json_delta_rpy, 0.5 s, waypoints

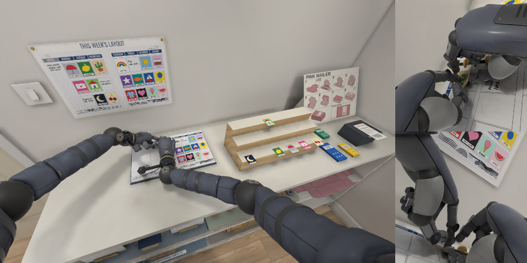R 693 78 33, 76 13 -64, 65 -8 76, 6, tips 16 33 123, 16 64 126, 7 44 66, -10 41 59, -21 39 53. L 681 141 12, 7 -7 -99, -73 68 -10, 0, tips 33 -78 94, 29 -112 121, 6 -41 64, -10 -37 59, -22 -38 54. Base. Head -9 42. Camera 130 -15 605, 73 -11 -67, -15 -99 0

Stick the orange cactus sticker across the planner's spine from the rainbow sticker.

{"right": {"position": {"x": -2.1, "y": 0.6, "z": 2.1}, "rotation": {"roll": -0.1, "pitch": 0.3, "yaw": 0.1}, "grip": 0.17, "thumb": {"thumb_x": -2.4, "thumb_y": -10.1, "thumb_z": 0.9}, "index": {"index_x": -1.4, "index_y": 1.2, "index_z": -0.6}, "middle": {"middle_x": -0.9, "middle_y": -0.9, "middle_z": 7.4}, "ring": {"ring_x": 0.0, "ring_y": 0.1, "ring_z": 5.5}, "little": {"little_x": 0.5, "little_y": -0.3, "little_z": 4.5}}, "left": {"position": {"x": -4.2, "y": 10.0, "z": -17.8}, "rotation": {"roll": 2.9, "pitch": 2.5, "yaw": 0.4}, "thumb": {"thumb_x": -0.3, "thumb_y": 0.2, "thumb_z": 0.2}, "index": {"index_x": -6.1, "index_y": 33.2, "index_z": 6.0}, "middle": {"middle_x": 0.0, "middle_y": 0.0, "middle_z": -0.1}, "ring": {"ring_x": 0.0, "ring_y": 0.0, "ring_z": -0.1}, "little": {"little_x": 0.2, "little_y": 0.4, "little_z": 0.5}}}
